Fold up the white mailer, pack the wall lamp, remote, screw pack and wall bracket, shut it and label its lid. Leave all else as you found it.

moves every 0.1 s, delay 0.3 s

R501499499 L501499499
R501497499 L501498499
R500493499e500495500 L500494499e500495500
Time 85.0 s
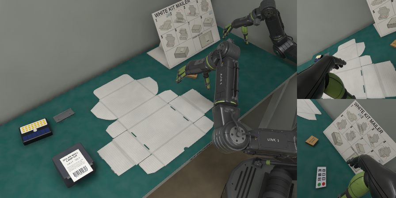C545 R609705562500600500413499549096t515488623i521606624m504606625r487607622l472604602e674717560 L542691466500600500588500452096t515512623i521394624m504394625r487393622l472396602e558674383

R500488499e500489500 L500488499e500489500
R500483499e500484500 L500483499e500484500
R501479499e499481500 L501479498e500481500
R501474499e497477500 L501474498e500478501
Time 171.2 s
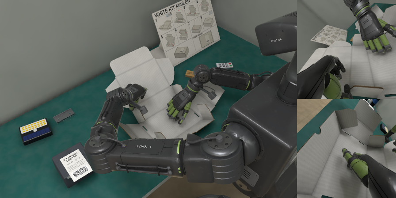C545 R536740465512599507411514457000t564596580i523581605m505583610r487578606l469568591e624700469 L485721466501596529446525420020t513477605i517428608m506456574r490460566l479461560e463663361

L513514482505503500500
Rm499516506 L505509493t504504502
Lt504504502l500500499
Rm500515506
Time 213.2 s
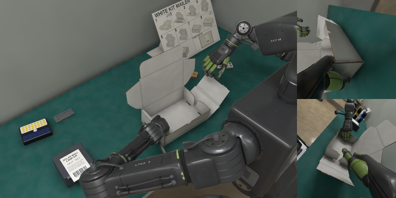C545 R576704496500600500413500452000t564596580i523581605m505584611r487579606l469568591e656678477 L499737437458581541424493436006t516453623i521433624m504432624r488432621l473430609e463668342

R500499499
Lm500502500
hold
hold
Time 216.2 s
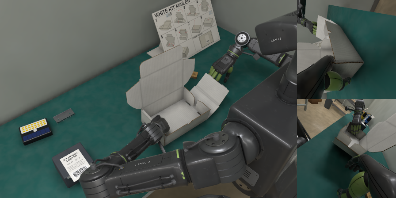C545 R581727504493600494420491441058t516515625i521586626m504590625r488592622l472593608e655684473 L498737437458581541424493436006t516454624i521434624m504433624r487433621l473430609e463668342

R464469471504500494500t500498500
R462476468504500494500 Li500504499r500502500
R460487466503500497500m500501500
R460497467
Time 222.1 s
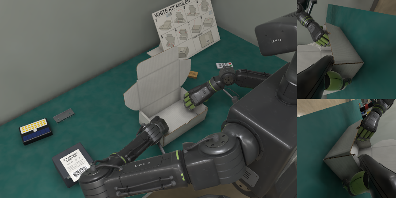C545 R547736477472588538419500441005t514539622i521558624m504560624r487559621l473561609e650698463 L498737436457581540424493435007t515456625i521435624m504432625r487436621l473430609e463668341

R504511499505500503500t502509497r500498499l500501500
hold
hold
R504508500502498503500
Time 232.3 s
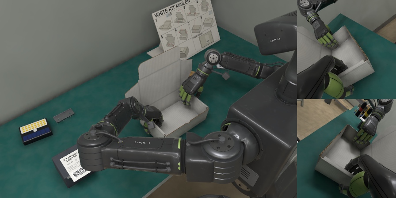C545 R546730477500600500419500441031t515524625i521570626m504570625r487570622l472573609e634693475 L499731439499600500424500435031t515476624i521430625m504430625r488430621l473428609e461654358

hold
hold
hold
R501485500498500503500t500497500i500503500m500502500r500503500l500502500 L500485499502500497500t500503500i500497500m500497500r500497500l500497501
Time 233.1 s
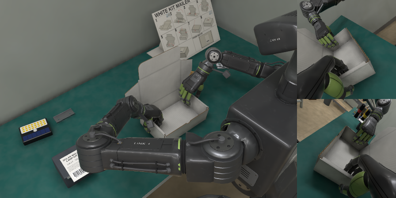C545 R546726478497600498419497441033t515523625i521571626m504571626r487572622l472574609e635692475 L499727439503600502424503435034t515477624i521429625m504429625r488429621l473426609e461654357

R501493500
hold
L500500499
hold
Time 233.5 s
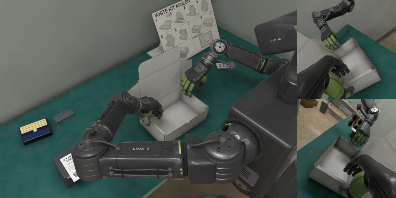C545 R546716477489599492420487441036t515521625i521572626m504572626r487573622l472574609e637690476 L499717439510599510424514436037t515479624i521427625m504427625r488427621l473425609e460651350

Lt500503501i500495501m500498500r500501500
Lt500513502i501485502m500490502r500512495l501506499
Lt500525501i502474501m501478502r501529476l504523491
Lt501528498i502474498m502471500r502531456l507536469
Lt501520497i502483497m502476498r501518457l505529458
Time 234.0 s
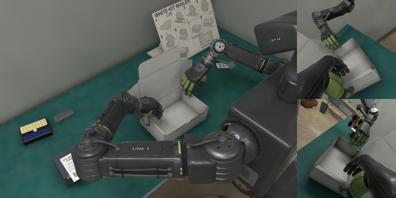C545 R546716478489599492420487441036t515521625i521572626m504572626r487573622l472574609e637690476 L499717439510599509424514436038t515480624i521426626m504427625r488427621l473425609e459651350

Lr500504472l502511463
R500499499 Lt500504499i500497499r500500490l500500480
Lr501500498l500499495
Lr501500498l500500498
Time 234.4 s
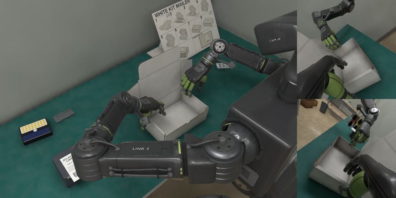C545 R546716478489599492420487441036t515521625i521572626m504572626r487573622l472574609e637690476 L499717439510599509424514436090t515506625i523399626m505402627r489459587l478457589e460651350

Rt500496500i500505501m500502500r501499499 Ll500500498
Rt500486501i501515502m500511501r501486493l501494499 Lr500500498
Rt500475501i502523501m501523502r502470476l505476490 Lr500500498
Rt500472499i502527498m502529500r502469456l507466472 Lr500500498
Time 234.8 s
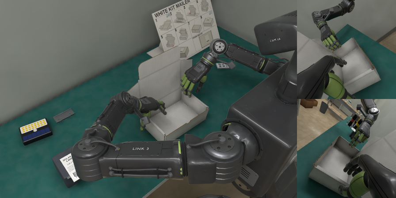C545 R546716478489599492420487441036t515521625i521573626m504572626r487573622l472574609e637690476 L499717439510599509424514436096t515512623i524394624m506393625r490460569l479461561e460651350

Rt500480497i502519497m502523499r502483458l505473457
Rr501495473l501489465
Rm500505499l500498482
Rr500500498
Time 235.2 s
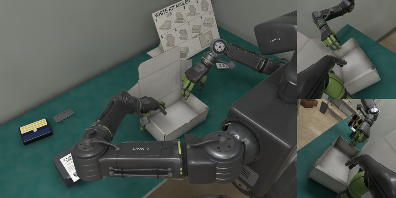C545 R546716478489599492420487441090t515495625i523600626m505598627r490540587l478544590e637690476 L499717439510599509424514436096t515512623i524394624m506393625r490460567l478461560e460651350

R501503499500500501500r500501495l501500496 L500503499
R501522499498500503500r500500498l501500498 L500521499502500497500
R502539500496500505500r500500498l501500498 L500538499504500495500
R502535499497500504500r500500499l500500499 L500535499504500496500
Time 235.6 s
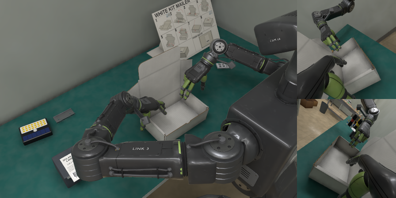C545 R546716478489599492420487441096t515488623i524604625m506606626r490539570l479538563e637690476 L499717439510599509424514436096t515512623i524394624m506393625r490460566l478461560e460651350

R501520499 L500520499
R501514499 L500514499e502506503
R502517500r500500501 L500517498
R502517500 L500517498
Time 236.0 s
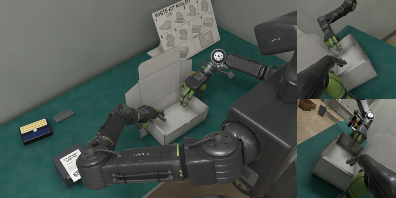C545 R546728477483598488421479442096t515488623i524604625m506607626r490540566l479539560e639694472 L499729439516598514425521437096t515512623i523394624m506393625r490460565l478461560e461661350

R503515500498500497500r500500503 L499515497
R503508500 L499508497
R503500500 L499501497
R502499500 L500500498r500501503
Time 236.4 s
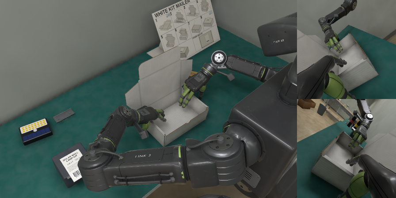C545 R545729477481598490422479442096t515488623i524604625m506607626r490541562l479539560e639695471 L499730440514597517425522438096t515512623i523394624m506393625r490459563l478461559e462662350

Rr500498503 Lr500501503
Rr500498503
Rr500498503
R501499500t500505501i500494500m500494499r500500501 L501499499t500495501i500505501m500506500r500500501
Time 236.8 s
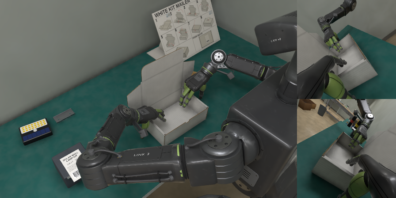C545 R546728477483598488421479442096t515488623i524604625m506607626r490541565l479539560e639695471 L499730439515598515425521437096t515512623i523394624m506393625r490460566l478461559e461661349

R502486500500502498500t500511501i500488500m500488499r500501500 L501486498497499501500t500488501i500512501m500512500r500500499
R503472500502503496500t500511501i500488500m500488500r500501499 L500472497496497502500i500513501m500512500
R505468500504505494500t500513500i500489500m500487500 L500469495495495505500t500487500i500511500m500512500e494469498
R507474499505507491500t500512500i500487500m500487500 L499474492493493507500t500488500i500511500m500512500e495466501
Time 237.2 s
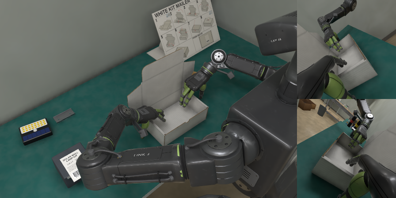C545 R546728478484598488421480442096t515491624i524600626m506603625r490539567l479539560e639695471 L499729439515598514425520437096t515509624i523398625m506397625r490460567l478461559e461661349

R507478500506507490500t500512500i500487500m500488500 L499477493492493508500t500487500i500511500m500512500
R506480501506507491500t500513500i500488500m500488500 L499480494492493508500t500487500i500511500m500512500
R504487500504505494500t500511500i500495500m500488500 L499488496495495505500t500488500i500511500m500512500
Rt500509500i500495500m500495500 Lt500498500i500501500m500501500
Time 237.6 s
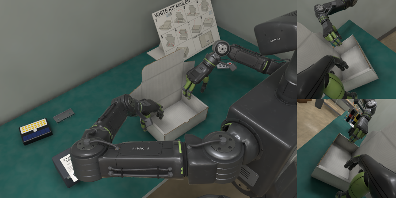C545 R549716478493600495415492449063t515507624i524584625m506586625r490540566l479539560e640690476 L498717437506600506430509429065t515493624i523414626m506413625r490460566l478461559e459649349

Rt500502500i500497500m501495500 L501499499t500494499i500503499m500503499r500499498l500500499
R500499499t500503500i500497500 Lt500498500i500503500m500504500r500499500l501500500
Ri500498500m500497500r500500499l500501499 Lt500497500m500505500
Ri500499500m500499500r500500499 Li500501500m500500501r500500501l500500501
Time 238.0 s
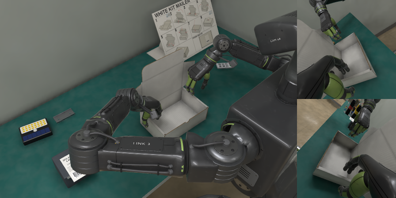C545 R550712478501600500411501453041t515519624i524575625m506575625r490540566l479539560e639686478 L497713435499600501434500425045t515482624i523423626m506423625r490460566l478461559e459642350

Rr499500500 L501499499t500493499i500504499m500502499r500500499l500500499
R501498498r500500501 Lt500498500i500502500m500502500r500501500l500499500
Rl500500501 L501498499t500494499i500504500m500505499r500500499l500500499
Lt500503500i500499500m500500501r500500501l500500501
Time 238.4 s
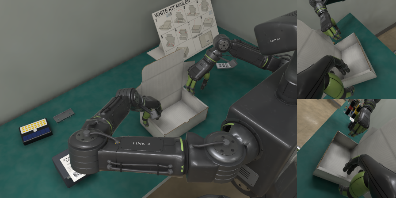C545 R550712478500600500412501453036t515521624i524572625m506572625r490540566l478539559e639686478 L497713435500600501434500425038t515479624i523427625m506426626r490459566l479461560e459642350

L501499499m500499500
Lt500504501
R509498504500504500500t500488500i500512500m500512500 L493498491499496500500t500513501i500488500m500488500
R525497511500511500500t500486500i500514500m500514500 L479496477499489500500t500524500i500477500m500477500
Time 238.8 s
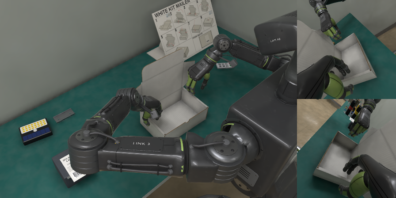C545 R550712478500600500412500453036t515521624i524572625m507572625r490540566l478539560e639686478 L497713435500600501434500425030t515475624i523430625m506430625r490460565l479461559e459642350

R537496516500516500500 L470494468500483500500t500531499i500468499m500468500
R541495517500518500500 L467494465501481500500t500524498e505496450
R539495518500518500500 L465495468500481500500e507497455
R535496521500518500500 L463496474500481500500e509496463
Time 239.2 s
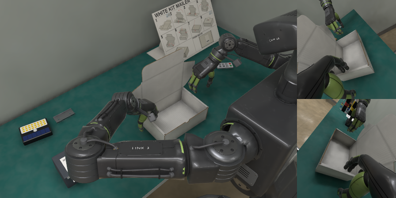C545 R557711482501600500407501463058t515511625i524584625m507583625r490540567l478539560e645684477 L491712429499600500442499418067t515494625i523412626m506412626r490460566l479461560e459641343

R530497524500518500500 L460498480499482500500
R526498526500518500500 L457498485499482500500
R521498529500518500500 L454498490500481500500
R516498531500518499500 L453499493500481500500
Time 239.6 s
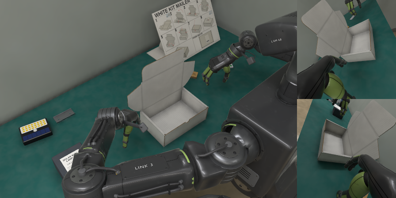C545 R573709490500600500401500490064t515507624i524586625m507586625r490540567l478539560e665674473 L475710416500600501468500405096t515512623i523394624m506394625r490460566l479461560e461640323

R511499533500517499500 L452499496499481501500
R508500534500517500500 L450500497499481501500
R507500535501518500500 L450500498500481501500
R507499535501518499500 L451499498500481501500e497498509
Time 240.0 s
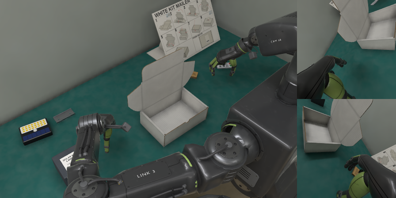C545 R581708503500600500401500517064t515507624i524586625m507586625r490540567l478539560e673665471 L455710412500600500496500400096t515512623i523394624m506394625r490460566l479461560e464640316

R507499534500518499500 L451499497500482501500e496496512
R507499535500518500500 L451499497500482501500
R507500535501517500500 L451500497500481500500
R507499534501517500500 L451500497500481500500
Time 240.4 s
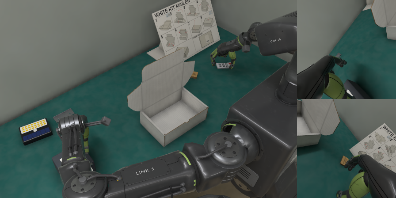C545 R584709519501600499410501543064t515507624i524586625m507586625r490540567l478539560e671667472 L433710411500600500525500403096t515512623i523394624m506394625r490460566l479461560e463640319

R507499534501518500500 L450499497500481501500
R507499535501518499500 L450498498500481501500
R507499535501517499500 L462499498500485501500
R507499535501517500500 L483499499
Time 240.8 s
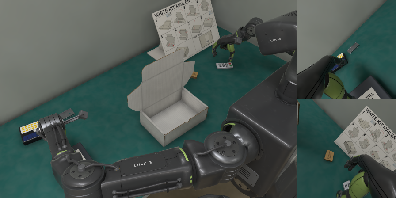C545 R587709534500600499424500565064t515507624i524586625m507586625r490540567l478539560e666670474 L411710410501600500551499414096t515512623i523394624m506394625r490460566l479461560e461640326

R507499534501518500500
R507498534501518499500 L501498499
R507498534501518499500
R507499535501518500500
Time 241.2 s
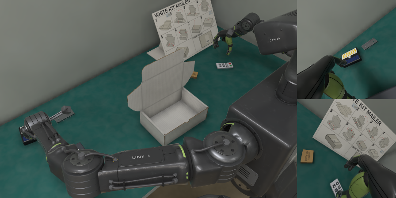C545 R590709550500600499444501583064t515507624i524586625m507586625r490540567l478539560e659674477 L398710410500600500565500424096t515512623i523394624m506394625r490460566l479461560e459641333

R505499527501513500500
R502498512501506499500
hold
hold
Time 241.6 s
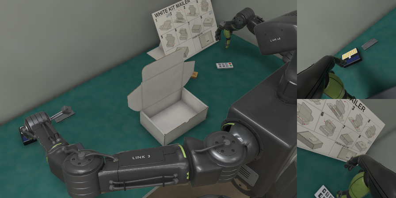C545 R593709565500600499468501595064t515507624i524586625m507586625r490540567l478539560e647675482 L398710410500600500565500424096t515512623i523394624m506394625r490460566l479461560e459641333

R502499499
B502504497
B506514487
B513528474
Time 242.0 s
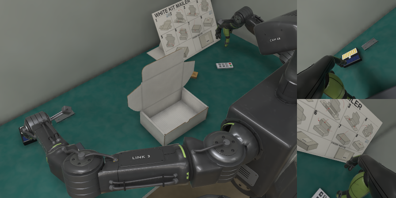C545 R593709567500600500471501596064t515507624i524586625m507586625r490540567l478539560e645674483 L398710410500600500565500424096t515512623i523394624m506394625r490460566l479461560e459641333

R496497497500500500500 B519540463
B523547457
B524549455
R501500500 B522545458
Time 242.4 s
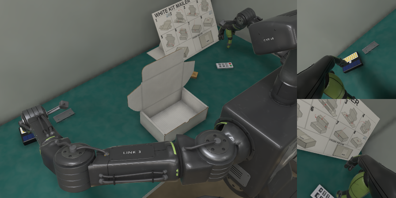C545 R597709564500600499476501597064t515507624i524586625m507586625r490540567l478539560e643674479 L393709418499600500561500421096t515512623i523394624m506394625r490460566l479461560e452641337

B517536466
B511522478
B504508491
hold
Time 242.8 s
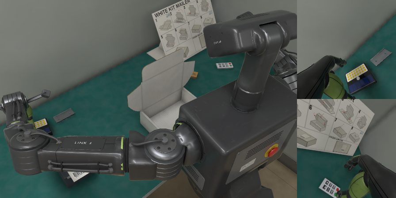C545 R597708556501600499489501599064t515507624i524586625m507586625r490540567l478539560e634675466 L376711437500600500550500413096t515512623i523394624m506394625r490460566l479461560e426641350

hold
hold
hold
hold
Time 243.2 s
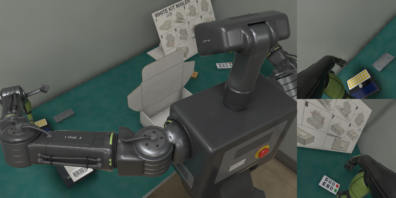C545 R599709555500600499492501600064t515507624i524586625m507586625r490540567l478539560e632674462 L375710442500600500548500412096t515512623i523394624m506394625r490460566l479461560e419641353

hold
hold
hold
hold
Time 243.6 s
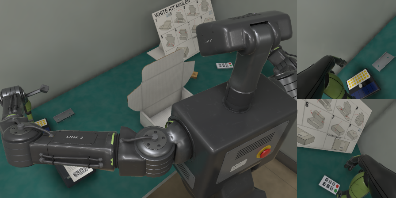C545 R599709555500600499492501600064t515507624i524586625m507586625r490540567l478539560e632675462 L375710442500600500548500412096t515512623i523394624m506394625r490460566l479461560e419641354

R501518499 L500517499
R501537500 L498535500
R501546500 L498542500
R501543500501500500500 L498539500
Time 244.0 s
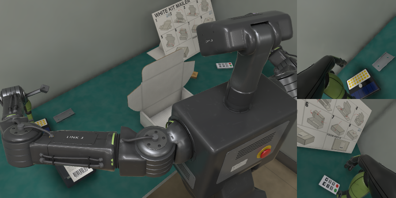C545 R599709555500600500492500600064t515507624i524586625m507586625r490540567l478539560e632674462 L375710441500600500548500412096t515512623i523394624m506394625r490460566l479461560e419641354

R502536499 L499532499
R502528498 L500524499
R501523498 L501520499
R500520499 L500518499
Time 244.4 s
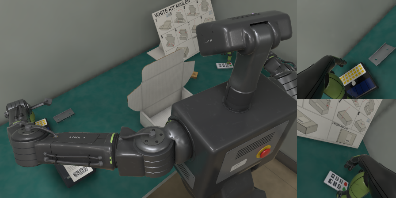C545 R599729555500600500492500600064t515507624i524586625m507586625r490540567l478539560e629680460 L374729442500600500548499412096t515512623i523394624m506394625r490460566l479461560e420649359

R500511499 L500511500
R500504498
Rm500501501 L501499499
Rt501506500i500495500m500495501 Lt500490501i500505501m500505500
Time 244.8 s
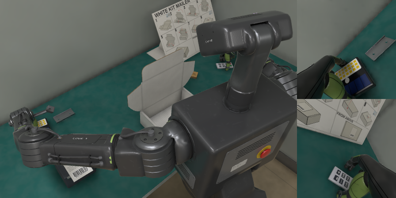C545 R600738555500600501492499600063t515507624i523585625m506585625r490540567l478539560e627684459 L374737442500600500548500412096t515512623i523394624m506394625r490460566l479461560e422656362

hold
Rt500505500i500495500m500495500 Lt500491501i500507501m500505500
Rt500505500i500495500m500495500 Lt500498500i500501500m500505500
Ri500495500m500495500 Lm500505500
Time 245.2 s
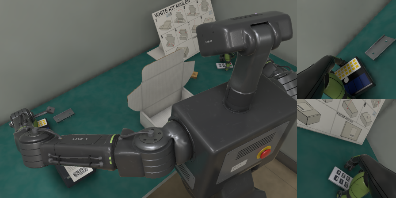C545 R600738555500600501492499600063t515508624i523585625m506585625r490540567l478539560e627684459 L374738441500600500548500412096t515510623i523395624m506395625r490460566l479461560e422656362

Ri500495500m500495500 Lm500505500
Rt501505500i500495500m500495500 Lt500493501i500504501m500502500
Ri500495500m500495500 Lt500484502i500508502m500506501r500500498l500500498
Ri500495500m500495500 Lt500476501i500512502m500510500r500500497l501500497
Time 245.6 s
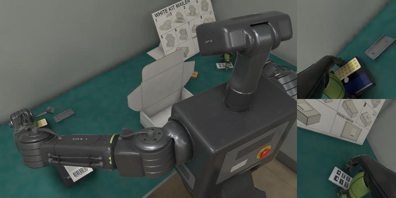C545 R600738555500600501492499600054t514511624i523579625m506581625r490540567l478539560e627684459 L374738441500600500548500412089t515504624i523399625m506401625r490460566l479461560e422656362

Rt501500500i500498500m500495500 Lt500474501i500512502m500512500
Rt500499500i500500499m500495500 Lr500500497l501499497
Rm500495500 Lr500500497
Rm500495500 Li499510502l500500498
